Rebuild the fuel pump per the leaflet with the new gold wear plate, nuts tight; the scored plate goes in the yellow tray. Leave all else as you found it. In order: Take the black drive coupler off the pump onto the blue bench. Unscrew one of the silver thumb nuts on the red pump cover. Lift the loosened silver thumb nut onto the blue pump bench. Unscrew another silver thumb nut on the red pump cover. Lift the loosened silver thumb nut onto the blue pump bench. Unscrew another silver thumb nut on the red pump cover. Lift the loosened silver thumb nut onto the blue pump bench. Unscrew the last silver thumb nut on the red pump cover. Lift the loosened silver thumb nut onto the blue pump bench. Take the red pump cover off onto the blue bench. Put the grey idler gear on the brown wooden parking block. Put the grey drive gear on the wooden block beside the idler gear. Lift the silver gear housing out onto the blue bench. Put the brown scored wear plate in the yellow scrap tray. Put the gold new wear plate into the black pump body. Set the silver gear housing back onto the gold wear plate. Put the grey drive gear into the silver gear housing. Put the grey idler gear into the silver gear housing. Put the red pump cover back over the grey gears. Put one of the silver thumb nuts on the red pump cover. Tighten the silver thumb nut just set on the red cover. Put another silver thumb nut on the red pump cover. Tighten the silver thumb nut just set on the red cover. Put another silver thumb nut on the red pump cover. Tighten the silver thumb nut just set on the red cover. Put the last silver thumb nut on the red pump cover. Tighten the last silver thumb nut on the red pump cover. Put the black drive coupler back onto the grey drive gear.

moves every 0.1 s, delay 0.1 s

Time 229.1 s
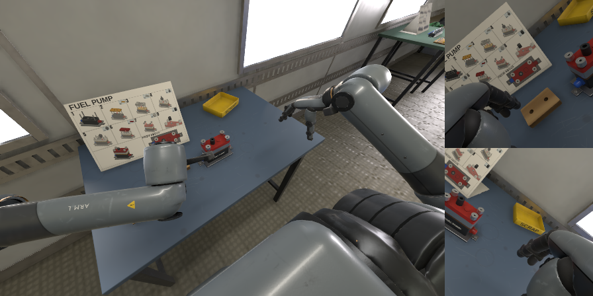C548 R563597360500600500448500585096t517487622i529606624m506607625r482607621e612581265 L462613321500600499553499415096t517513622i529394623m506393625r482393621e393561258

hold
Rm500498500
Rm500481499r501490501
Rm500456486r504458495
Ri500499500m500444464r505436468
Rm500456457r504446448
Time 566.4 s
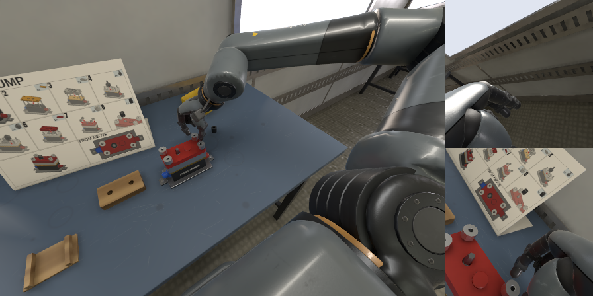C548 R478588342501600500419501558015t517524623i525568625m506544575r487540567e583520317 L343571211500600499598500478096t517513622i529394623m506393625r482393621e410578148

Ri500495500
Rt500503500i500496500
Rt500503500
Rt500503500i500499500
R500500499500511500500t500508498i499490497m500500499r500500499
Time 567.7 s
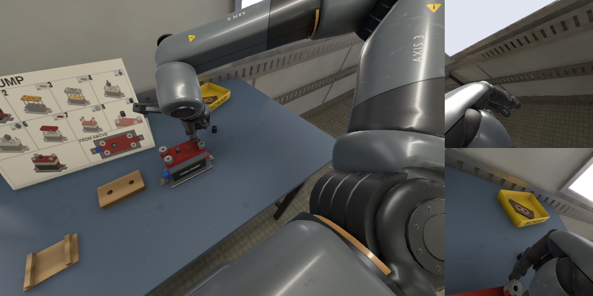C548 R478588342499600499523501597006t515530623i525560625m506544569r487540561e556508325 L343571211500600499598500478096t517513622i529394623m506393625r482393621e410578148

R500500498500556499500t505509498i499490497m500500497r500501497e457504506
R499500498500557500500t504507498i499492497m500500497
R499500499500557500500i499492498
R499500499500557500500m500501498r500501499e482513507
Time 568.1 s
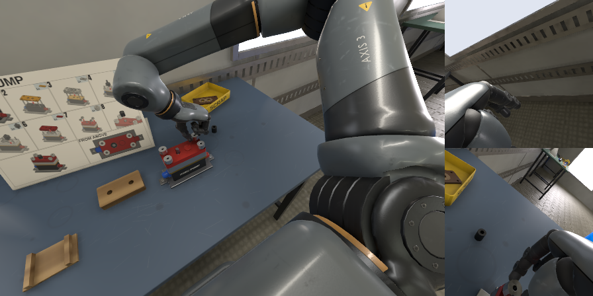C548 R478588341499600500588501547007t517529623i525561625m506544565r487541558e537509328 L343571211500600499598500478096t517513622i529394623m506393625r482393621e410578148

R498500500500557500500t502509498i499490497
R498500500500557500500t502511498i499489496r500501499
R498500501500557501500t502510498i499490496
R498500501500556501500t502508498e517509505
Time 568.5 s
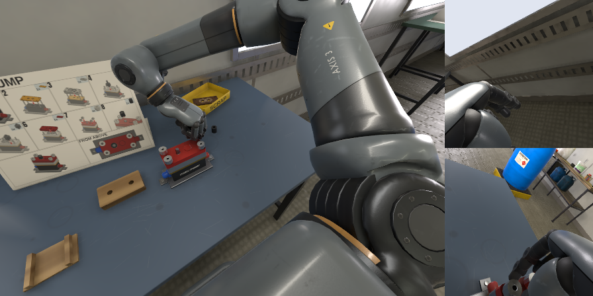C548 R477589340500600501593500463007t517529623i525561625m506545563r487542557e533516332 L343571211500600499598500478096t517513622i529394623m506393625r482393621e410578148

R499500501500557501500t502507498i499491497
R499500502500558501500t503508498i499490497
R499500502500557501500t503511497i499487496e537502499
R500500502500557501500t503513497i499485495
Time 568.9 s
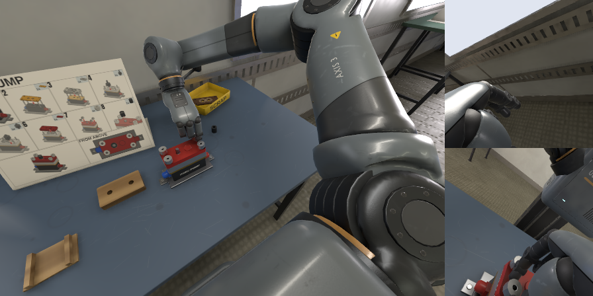C548 R476589341500600501534501406007t517529623i525562625m506545563r486543556e542519334 L343571211500600499598500478096t517513622i529394623m506393625r482393621e410578148

R500500502500557501500
R500500502500557501500t503512497i499487495
R501500502500557501500t503510497i499488496e548496481
R501500502500554501500t502508498i499490497
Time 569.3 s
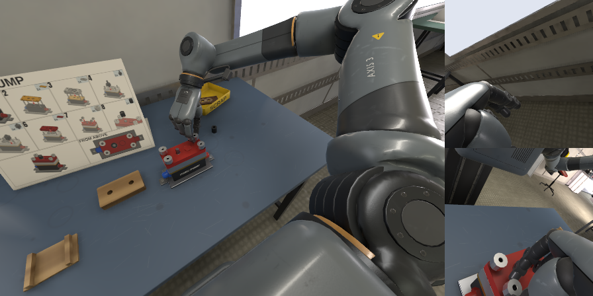C548 R476589342501600500451501413007t517530623i525561625m506545563r486543556e560519330 L343571211500600499598500478096t517513622i529394623m506393625r482393621e410578148

R501500501501548501500t502507498i499491497e540503480
R501500501501536501500t501504499i499495498
R501500500501519501500t500501500i500499500
R500500500t500499500i500501500
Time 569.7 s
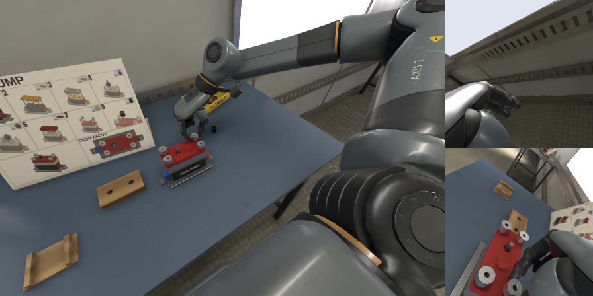C548 R476588342501600500406501465008t517529623i525561625m506545563r486543556e576519323 L343571211500600499598500478096t517513622i529394623m506393625r482393621e409578148

Rt500499500i500501500
Rt500498500i500502500
Rt500498500i500503500
Rt501495500i501506500m500499504r500499503
Rt501497500m500498507r500498506
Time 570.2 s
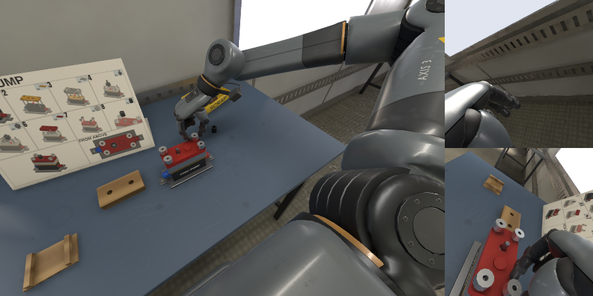C548 R477588342501600500405501470011t516527623i525564625m506545563r486543556e577519322 L343571211500600499598500478096t517513622i529394623m506393625r482393621e410578148

Ri500503500m500499508r500497507
R500497500500492500500m500500506r500499506
R500492499500476500500m500501505r500500505
R499491499500460500500
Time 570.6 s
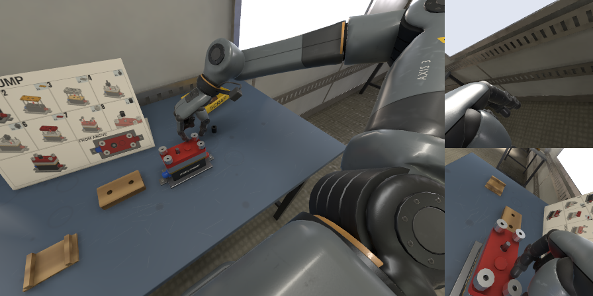C548 R477588342501600500406501466016t517524623i525569625m506543571r487540563e577519322 L343571211500600499598500478096t517513622i529394623m506393625r482393621e409578148

R498493499500449500500
R498497499500444500500m500500501r500500501e454501521
R499499498500442500500
R500499498500442499500
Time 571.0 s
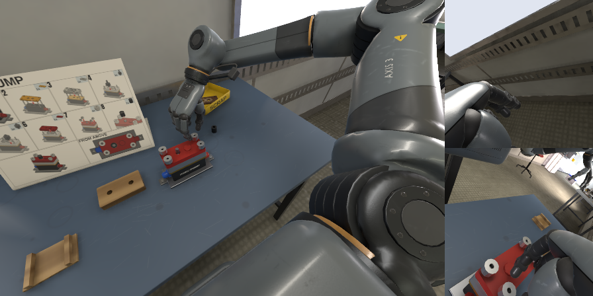C548 R476585342500600501450501413016t517524623i525569625m506544574r487540566e563520330 L343571211500600499598500478096t517513622i529394623m506393625r482393621e410578148

R501500498500443499500e453498508
R501500498500442499500
R501500498501442499500
R501500498501442499500
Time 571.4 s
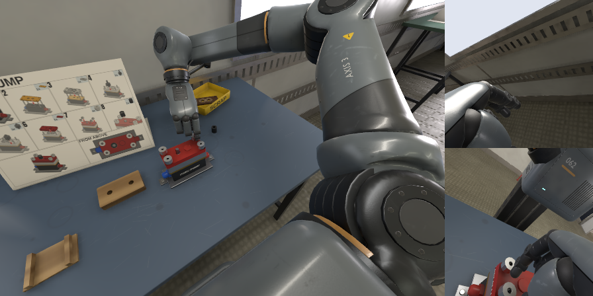C548 R476585341499600500533500406016t517524623i525569625m506544575r487540567e544520334 L343571211500600499598500478096t517513622i529394623m506393625r482393621e410578148

R502500499501442499500e477489494
R502500500501442499500e483478488
R503500500501443499500
R503499500501443500500e502480490
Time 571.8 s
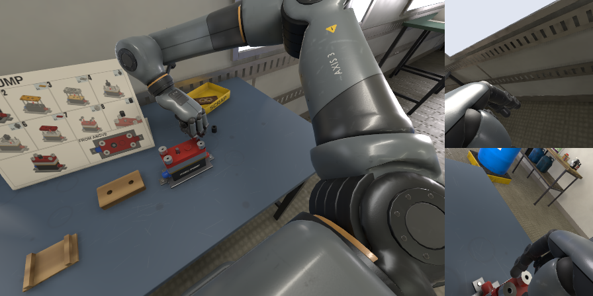C548 R477585340499600499593501464016t517524623i525569625m506544575r487540567e534515331 L343571211500600499598500478096t517513622i529394623m506393625r482393621e410578148

R502499501501442500500
R502500501501443500500
R502500502501444500500
R502499502501443500500e537491492
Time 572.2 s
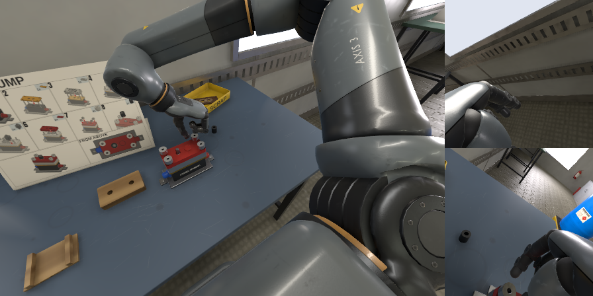C548 R478585341499600499589501546016t517524623i525569625m506544575r487540567e538509328 L343572211500600499598499478096t517513622i529394623m506393625r482393621e410578148

R501499501500443500500
R500500501500443500500
R500500502500443501500
R500501502500444501500
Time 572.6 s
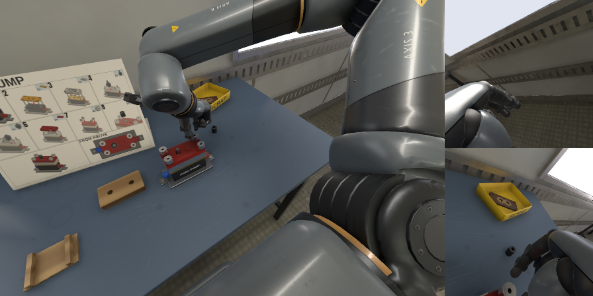C548 R478585342500600499522501598016t517524623i525569625m506544575r487540567e557508325 L343572211500600499598499478096t517513622i529394623m506393625r482393621e410578148

R500502501500444501500
R499502501500447501500
R499501502500454501500
R499502502500465501500
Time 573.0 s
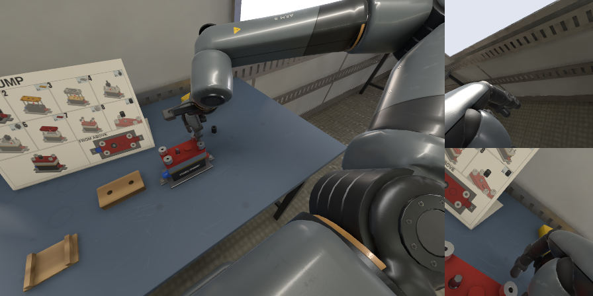C548 R478586342501600500443501582016t517524623i525569625m506544575r487540567e579517320 L343571211500600499598500478096t517513622i529394623m506393625r482393621e409578148

R499507502499481501500
R500510501499492501500t500504500i500494500
hold
Rt500504500i500494499
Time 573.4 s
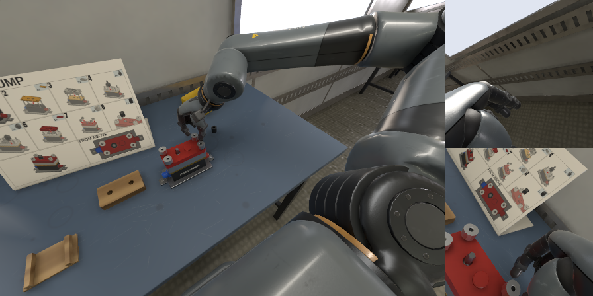C548 R477588342500600500419500558015t517524623i525568625m506544575r487540567e584522318 L343571211500600499598500478096t517513622i529394623m506393625r482393621e410578148

R500500500t500504500
Ri500499500
Rt500501500i500498500
R500500500500506500500t501510497i499489496m500500498r500500498
R501501499499523500500t502519494i499480492m500500497r500500497e489490503
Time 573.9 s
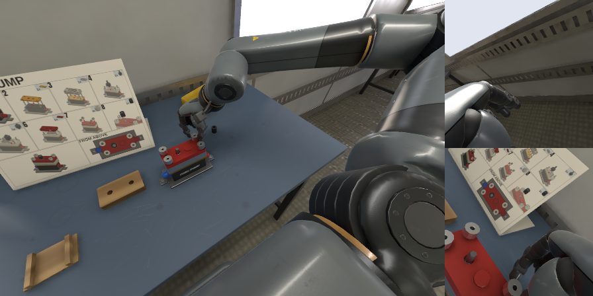C548 R478589342500600500419500558009t517528624i525563625m506544575r487540567e584522318 L343571211500600499598500478096t517513622i529394623m506393625r482393621e410578148

R501501499500539499500t502523492i498477490
R501500499501549499500t503522492i498477490m500500497r500500497
R502499499501554500500t505523492i498476489m500500497r500500497
R502499499500556500500i498477490m500500497e445479515
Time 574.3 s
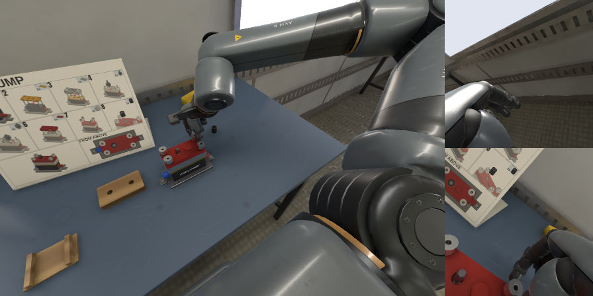C548 R478589342500600499457501590005t514531623i525561624m506544572r487540563e575516322 L343571211500600499598500478096t517513622i529394623m506393625r482393621e410578148

R502500499500558499500t507521493m500500497r500500497
R501499498501557499500t507520493i499480491m500500497
R500499498500557499500t506518494i498482493m500500497r500500497e447497509
R500500498500557499500t506515495i499485494m500500497r500501497
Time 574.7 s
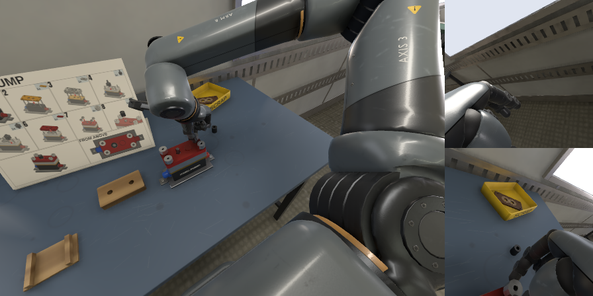C548 R478589341499600499539501592005t515530623i525560624m506544568r487540560e552510327 L343571211500600499598500478096t517513622i529394623m506393625r482393621e410578148

R500500498500557499500t506514496i499487495m500500497
R499500498500556500500t505513497i499488496m500501498e471504501
R499500499500556500500i499487495m500501498r500501499
R498499499500557500500t504515496i499486495r500502499e487509504
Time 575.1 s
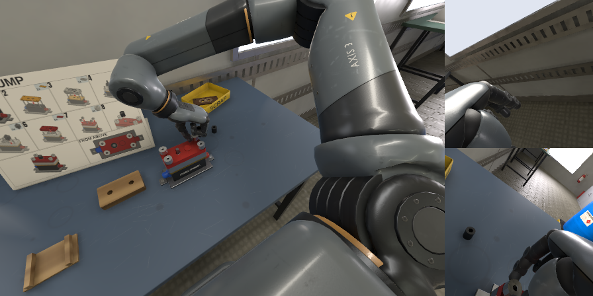C548 R478589340499600500595501531007t516529623i525561624m506544564r487541557e536511329 L343571211500600499598500478096t517513622i529394623m506393625r482393621e410578148

R498500500500557500500t504514496i499487495
R498500501500557501500t503513496
R498500501500557501500e514510506
R499500501500557501500
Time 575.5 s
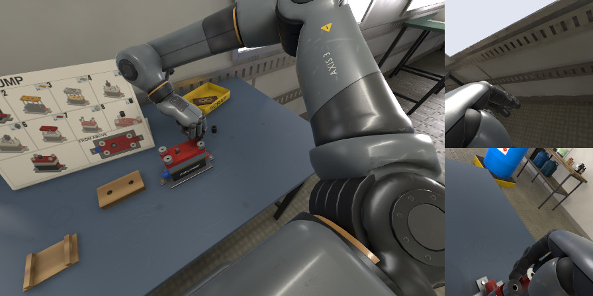C548 R477589340500600501586500449007t517530623i525561625m506545563r486543556e533516332 L343571211500600499598500478096t517513622i529394623m506393625r482393621e410578148

R499500501500556501500t504514496i499484494
R499500502500557501500t504516495i498483493
R500500502500557501500
R500500502500557501500
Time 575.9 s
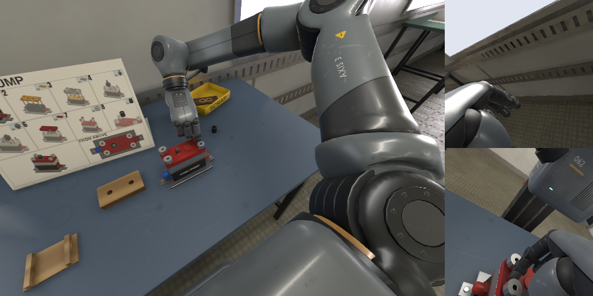C548 R476589341501600501517501402007t517530623i525561625m506545563r486543556e545519333 L343571211500600499598499478096t517513622i529394623m506393625r482393621e410578148

R500500502500557501500t504517495i498482493
R501500502500557501500
R501500501501555502500
R501499501501549502500t505517495
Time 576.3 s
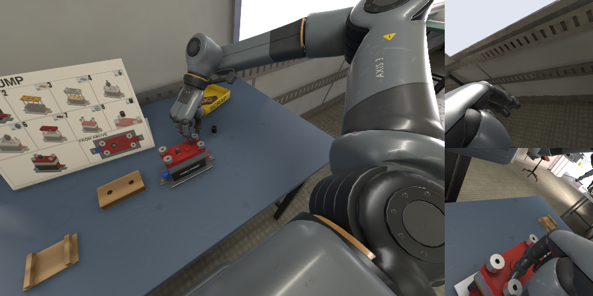C548 R476589342502600500437501423006t516530623i525561624m506545563r486543556e564519329 L343571211500600499598499478096t517513622i529394623m506393625r482393621e410578148

R501499501501539501500t503512497i499488496
R500500500501522501500t501503499i500497499
R500500500501508501500t500499500i500501500
Rt500499500i500502500
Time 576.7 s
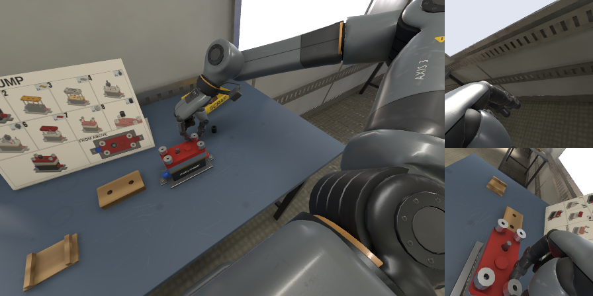C548 R477589342501600500405501469007t516530623i525561625m506545563r486543556e577519322 L343571211500600499598500478096t517513622i529394623m506393625r482393621e409578148

Rt500499500i500502500
Rt500498500i500502500
Rt500496500i500504500
Ri500503500
Rt501498500i500503500m500499504r500499503
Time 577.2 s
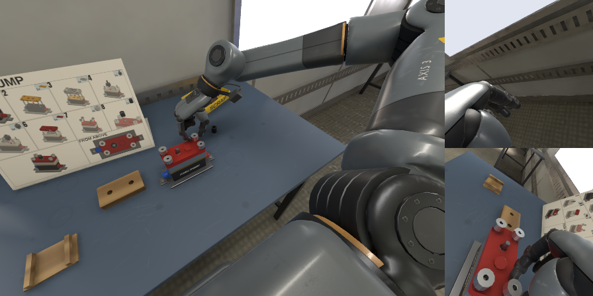C548 R477589342500600500404500470012t516527623i525565625m506545563r486543556e577519322 L343571211500600499598500478096t517513622i529394623m506393625r482393621e410578148

R500498499500496500500i500502500m500500506r500499505
R500494499500480500500m500500506r500499505
R499491500500463500500i500501500m500500506r500499505
R498493499500452500500t500499500m500500505r500499505
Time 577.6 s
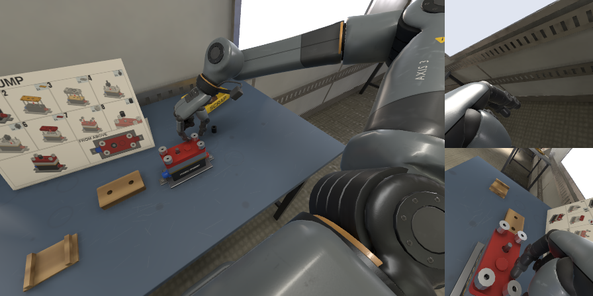C548 R477588342500600501409500458015t516525623i525568625m506545568r487542560e575519323 L343571211500600499598500478096t517513622i529394623m506393625r482393621e409578148

R498496499500446499500m500499505r500499504
R499498498500443499500r500499503
R500499498500443499500r500499502
R501500498500443499500e453500510
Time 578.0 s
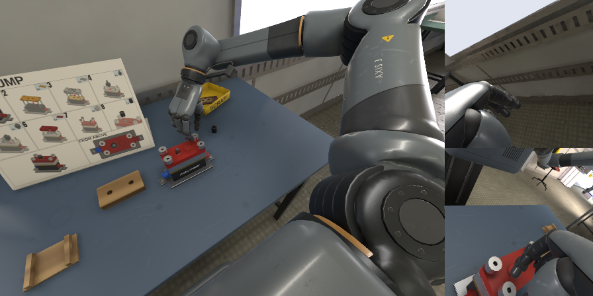C548 R476585342500600501464501407016t516524623i525568625m506544574r487541565e559521331 L343571211500600499598500478096t517513622i529394623m506393625r482393621e410578148

R501500498500442499500
R501500498501442499500
R501500498501442499500e467493498
R501500498501442499500
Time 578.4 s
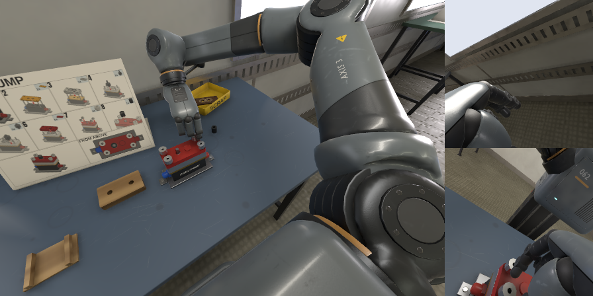C548 R477586341499600500547501412016t516524623i525568625m506544575r487540567e541521334 L343571211500600499598500478096t517513622i529394623m506393625r482393621e410578148

R502500499501443499500e481480490
R503499500501443499500e488474486
R503499500501443499500e496471484
R503500500501443500500
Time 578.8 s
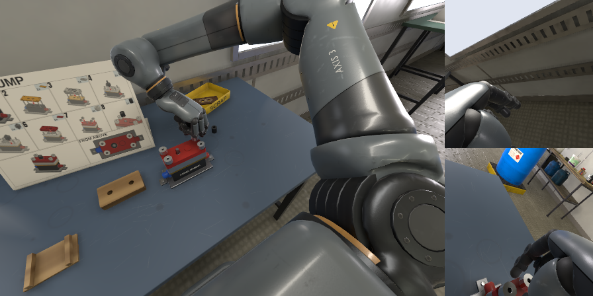C548 R477586340499600500598501478016t516524623i525568625m506544575r487540567e533513330 L343571211500600499598500478096t517513622i529394623m506393625r482393621e410578148

R502500502501443500500e516482490
R502500502501443500500
R502499502501443500500
R501499502500443500500
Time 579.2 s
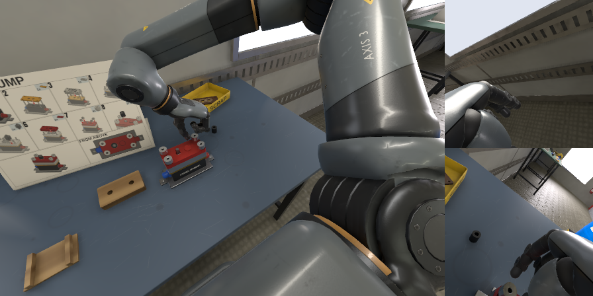C548 R478586341499600499580501560016t516524623i525568625m506544575r487540567e540506326 L343572211500600499598499478096t517513622i529394623m506393625r482393621e410578148

R501500502500443500500
R500500502500443500500
R500500501500444500500
R500502501500445501500
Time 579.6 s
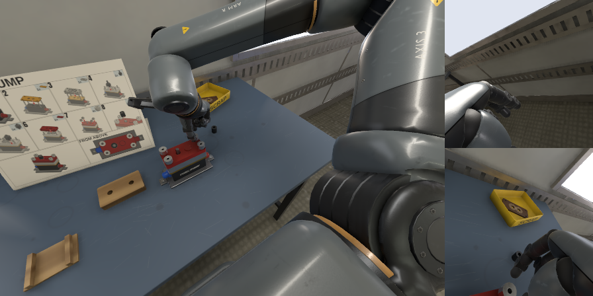C548 R478586342500600499507501600016t516524623i525568625m506544575r487540567e561508324 L343572211500600499598499478096t517513622i529394623m506393625r482393621e410578148

R499503501500446501500
R499502501500451501500
R499501502500460501500
R499505502499476502500
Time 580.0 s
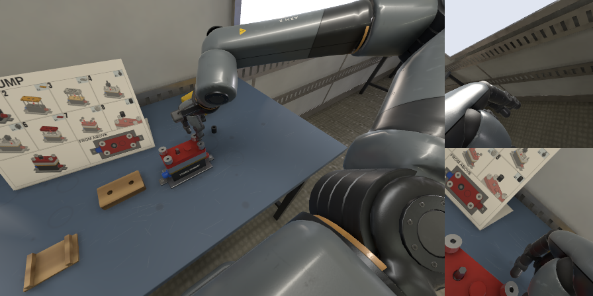C548 R478586342501600500434501575015t516524623i525568625m506544575r487540567e580518319 L343571211500600499598500478096t517513622i529394623m506393625r482393621e409578148

R500509501499489501500t500502500i500498500e504503498
R500508501t500504500i499496500
hold
Rt500504500i499495500
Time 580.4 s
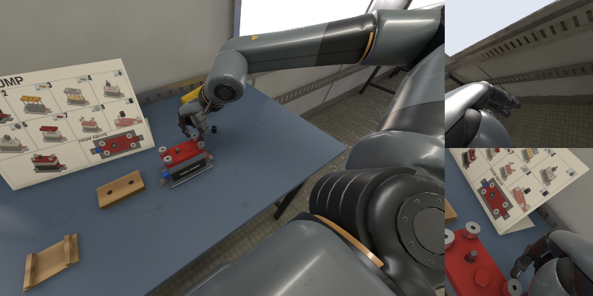C548 R478589342501600501418500558013t517525623i525567625m506544575r487540567e583520317 L343571211500600499598500478096t517513622i529394623m506393625r482393621e410578148

hold
Rt500503500
R500500499500502500500t501505499i500494498
R501500499499517500500t502514496i499485494m500500497r500500497
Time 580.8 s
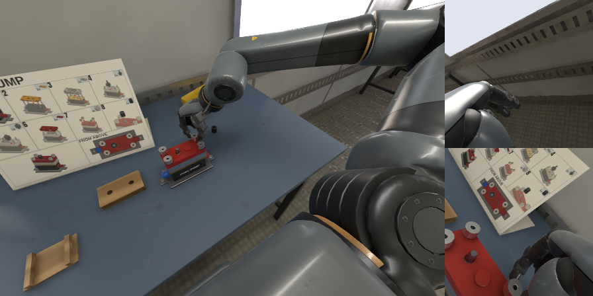C548 R477589342500600500419500558009t517528623i525563625m506544575r487540567e583520318 L343571211500600499598500478096t517513622i529394623m506393625r482393621e410578148

R501500499499533500500t503523492i498477490
R501500499500544500500i498477490m500500497r500500497
R501499499501550500500t504523492i498476490m500500497r500500497e458476513
R501499499501554499500m500500497r500500497
